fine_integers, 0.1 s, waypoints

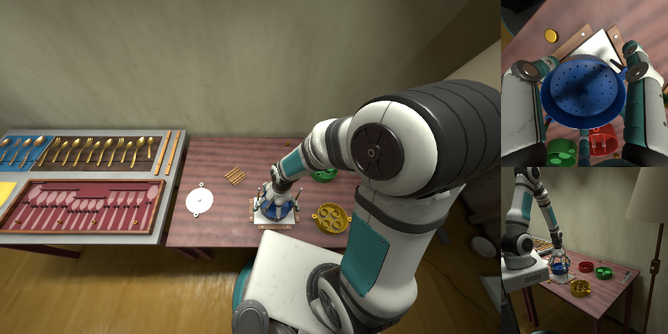R 330 207 92, -1 0 -100, 95 32 -1, 122, tips 0 -71 147, 89 -29 145, 39 54 147, -41 55 146, -90 -29 145. Base. Camera 7 211 847, 51 17 -84, 32 -95 0
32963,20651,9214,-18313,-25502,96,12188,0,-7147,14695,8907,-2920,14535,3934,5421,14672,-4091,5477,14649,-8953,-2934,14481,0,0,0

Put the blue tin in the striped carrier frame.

32966,20621,7504,-18320,-25519,-28,10782,0,-4448,14571,8895,-2924,14542,2666,3626,14563,-2739,3405,14550,-8926,-2934,14492,15,-28,0
